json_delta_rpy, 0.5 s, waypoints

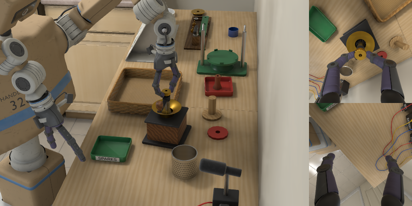R 349 -150 200, 27 11 -96, 94 -26 24, 126, tips 0 -74 146, 0 74 147. L 421 273 184, 0 -1 -100, 27 96 -1, 24, tips 0 20 145, 0 -20 146. Base. Camera 1131 -925 1025, -45 71 -54, 86 52 -3

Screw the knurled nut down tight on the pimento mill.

{"right": {"position": {"x": -0.3, "y": -0.6, "z": 0.1}}, "left": {"position": {"x": -1.8, "y": 0.8, "z": 0.6}, "rotation": {"roll": 0.4, "pitch": -0.1, "yaw": -65.3}, "grip": 0.07, "thumb": {"thumb_x": 0.0, "thumb_y": -16.8, "thumb_z": -6.0}, "index": {"index_x": 0.0, "index_y": 25.0, "index_z": -11.0}}}
